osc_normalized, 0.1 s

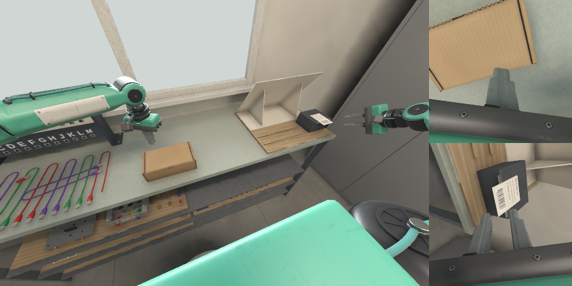R 425 -793 959, 79 -1 -62, 62 0 79, 24. L 606 68 951, 0 0 -100, 49 87 0, 0. Base. Head -20 45. Camera 130 -30 1355, 66 -24 -71, -34 -94 0

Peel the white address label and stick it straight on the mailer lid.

[0.034, -0.017, -0.056, -0.002, -0.087, 0.000, 0.56, -0.001, 0.002, 0.000, 0.000, 0.000, 0.000, 0.97, 0.000, 0.000, 0.000, 0.000, 0.000]
